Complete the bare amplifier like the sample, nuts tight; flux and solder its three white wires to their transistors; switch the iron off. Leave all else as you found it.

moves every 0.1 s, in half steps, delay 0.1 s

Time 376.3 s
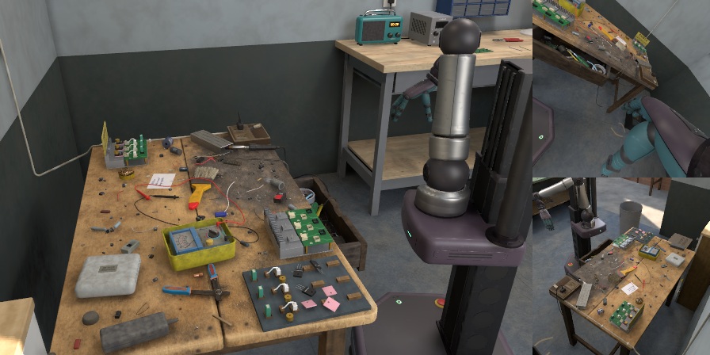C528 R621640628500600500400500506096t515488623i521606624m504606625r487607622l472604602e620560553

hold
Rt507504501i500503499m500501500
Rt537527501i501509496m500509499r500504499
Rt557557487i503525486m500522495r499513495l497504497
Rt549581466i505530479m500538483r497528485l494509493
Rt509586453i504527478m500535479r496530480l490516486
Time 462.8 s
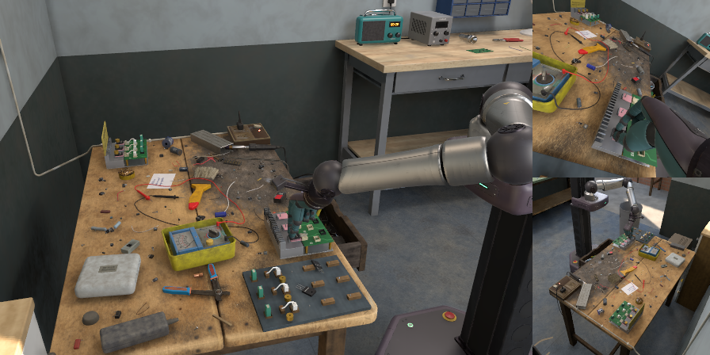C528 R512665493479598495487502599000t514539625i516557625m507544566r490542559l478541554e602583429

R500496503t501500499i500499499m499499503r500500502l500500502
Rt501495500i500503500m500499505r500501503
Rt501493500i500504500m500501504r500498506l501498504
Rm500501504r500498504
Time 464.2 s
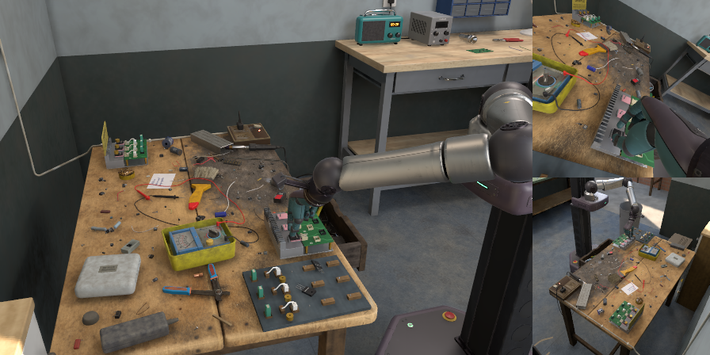C528 R513662493479598496484501599004t515534624i516561625m506544574r490540566l479539560e604581428

R517466486513446503500
R523474483519430506500
R527482481520418507500
R530490481523412509500
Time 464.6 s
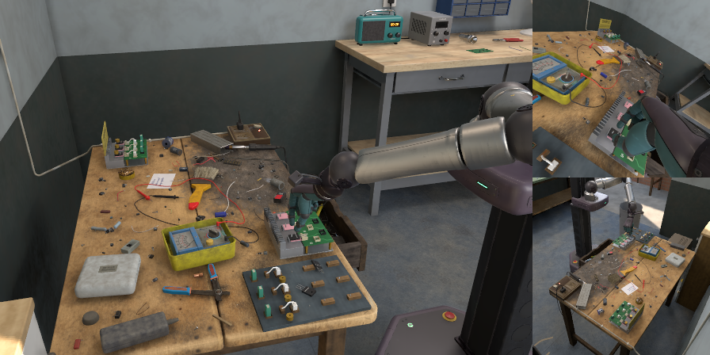C528 R515658491479598497458494591004t515534624i516561625m506544574r490540566l479539560e608573428

R531494482522410511500e428294628
R531492479523408517500e403312659
R529490472519404521500e399362658
R527490462513400524500e406422632
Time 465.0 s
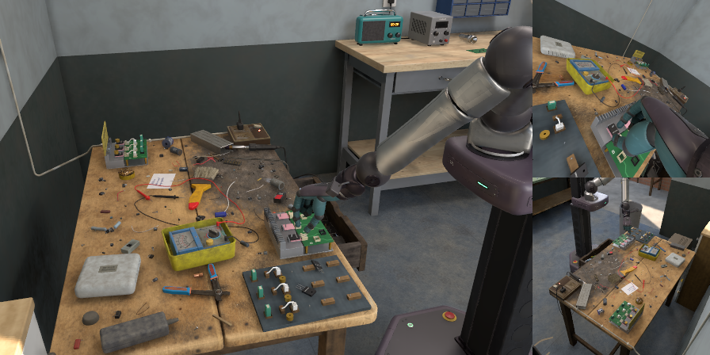C528 R520657489475597498423481560004t515534624i516561625m506544574r490540566l479539560e601546442

R528494461509396526500e409474601
R531500463506394526500e408512574
R534508469502396525500e405544556
R536514473498400524500e406566543
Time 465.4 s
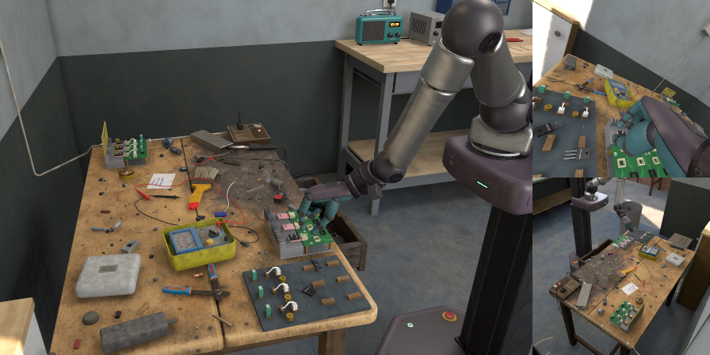C528 R523656483464593487407465504004t515534624i516561625m506544574r490540566l479539560e584538462

R534520479497412521500
R527528486496426517500
R521532491497446513500
R513536498496464507500
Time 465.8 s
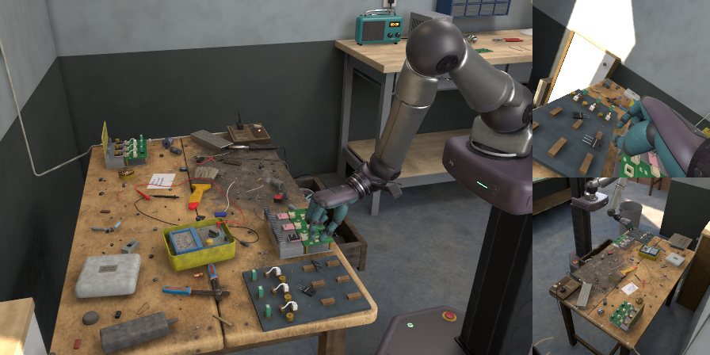C528 R527659479464589471417455466004t515534624i516561625m506544574r490540566l479539560e572549466

R509534502496480505500
R503528503
R503518503499496502500
hold
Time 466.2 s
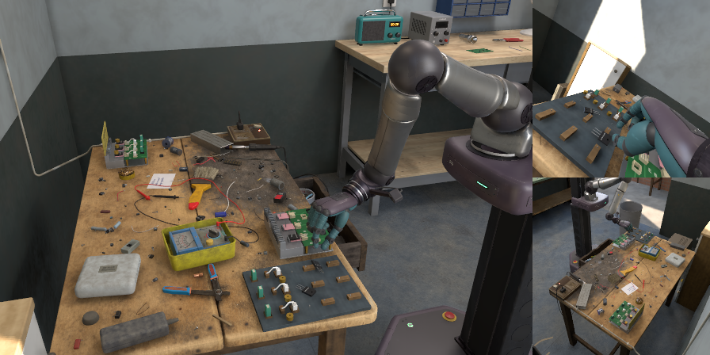C528 R528664478465587466421453460004t515534624i516561625m506544574r490540566l479539560e568555467

hold
hold
R500500503
hold
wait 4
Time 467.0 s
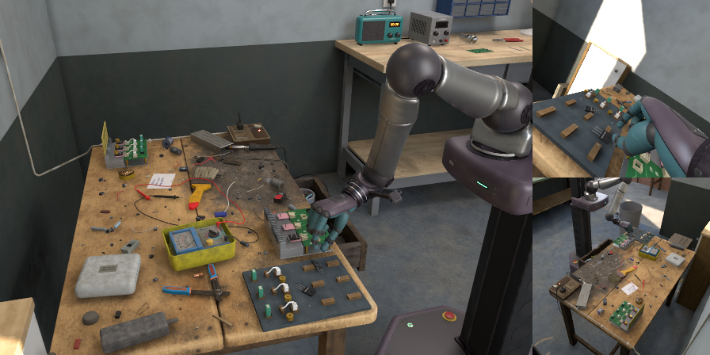C528 R528665479465587466422453459004t515534624i516561625m506544574r490540566l479539560e567557467

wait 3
R502496501t500498500i500501500
R502492501
R502486501504494498500i499501500
R503484500508488499500
R503482497520472501500
R505484494530458502500
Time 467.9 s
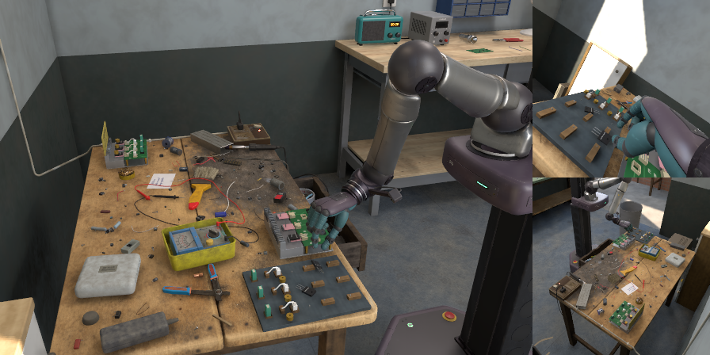C528 R528663479466588467423454456006t515532624i515562625m506544574r490540566l479539560e568555467

R505490491543438505500e534490458
R508496488553424509500e538500446
R509502487559414517500e539512439
R512506486561410523500e540520437
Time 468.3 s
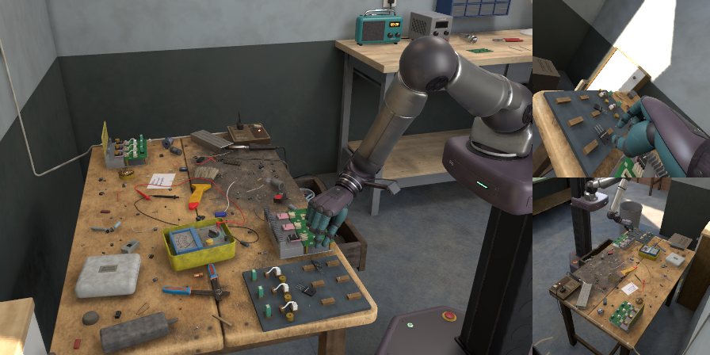C528 R529662477472593476439463430006t515532624i515562625m506544574r490540566l479539560e572553462

R515510489558408531500e539530436
R515512489553410537500
R515512492544418538500
R514510493537428537500
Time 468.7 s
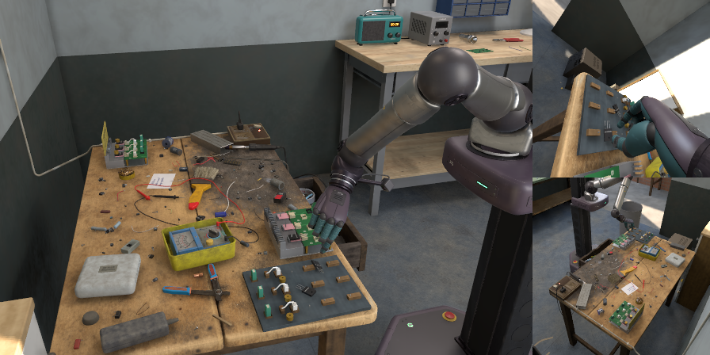C528 R531663476466594492485486402006t515532624i515562625m506544574r490540566l479539560e578557452

R511508496525444529500
R508506497517460523500
hold
hold
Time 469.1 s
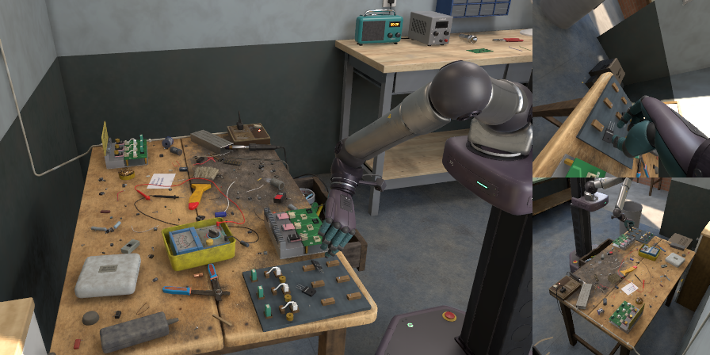C528 R532664475453588493520503402006t515532624i515562625m506544574r490540566l479539560e582561447

R502500501500496503500
hold
hold
hold
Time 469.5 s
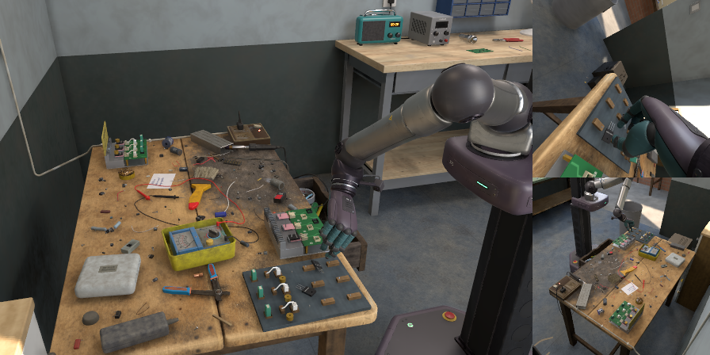C528 R532665475450586492524505403006t515532624i515562625m506544574r490540566l479539560e582562446

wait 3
R497504503500498494500
R495512503500496487500
R489522504500494482500
R486530504500492476500
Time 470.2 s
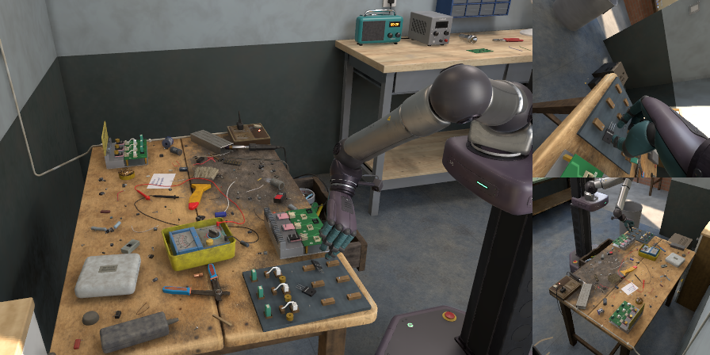C528 R532665475452587492525505403006t515532624i515562625m506544574r490540566l479539560e581562447

R485530503498492480500
R486528501499494486500
R489520501
R493512502
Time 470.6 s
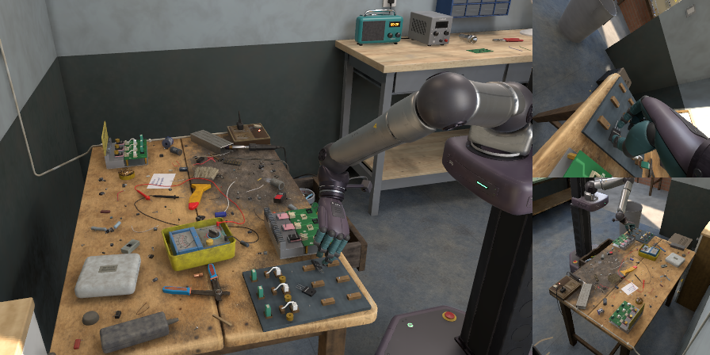C528 R529671475463592490530501404006t515532624i515562625m506544574r490540566l479539560e576567450

R496506502501500498500
hold
hold
hold
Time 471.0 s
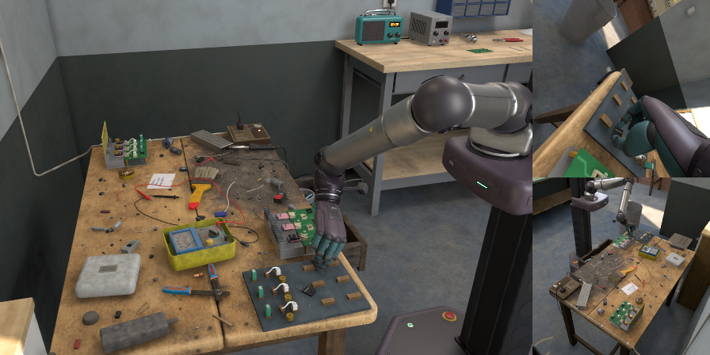C528 R529672474464593490530501405006t515532624i515562625m506544574r490540566l479539560e576568450

Rt500505500i501496500
hold
Rt500505500i501495500
Rt500499500i500496500
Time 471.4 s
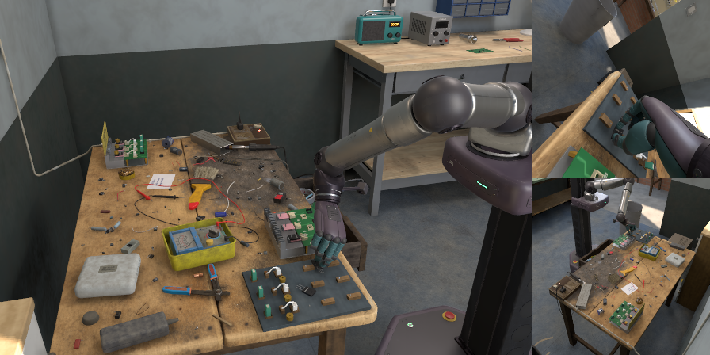C528 R529672474464593490530502405001t515535625i516559625m506544574r490540566l479539560e576568450

Rt500503499i500498499
Rt501508497i501494497m500500498r500501498l500500499
Rt501513496i501490496m500500497r500500497l500500497
R502500501i502489496m500500497r500500497l501500497
